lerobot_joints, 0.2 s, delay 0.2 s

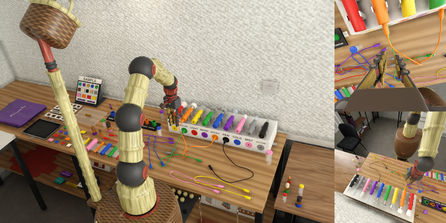R joints -12 20 30 82 0 46 24, 631 126 167, 1 0 -100, -22 -98 0, 22. Torso joints 246. Base. Camera -702 -671 1319, 70 44 -57, 46 -88 -11
{"j1.pos": -11.8, "j2.pos": 19.9, "j3.pos": 30.5, "j4.pos": 82.4, "j5.pos": 0.0, "j6.pos": 46.4, "j7.pos": 24.2, "grip.pos": 17, "t1.pos": 246.3, "forward.pos": 0.0, "left.pos": 0.0, "turn_left.pos": 0.0}

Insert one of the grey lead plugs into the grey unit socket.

{"j1.pos": -13.3, "j2.pos": 14.7, "j3.pos": 32.5, "j4.pos": 88.5, "j5.pos": 0.1, "j6.pos": 44.3, "j7.pos": 60.0, "grip.pos": 17, "t1.pos": 246.3, "forward.pos": 0.0, "left.pos": 0.0, "turn_left.pos": 0.0}
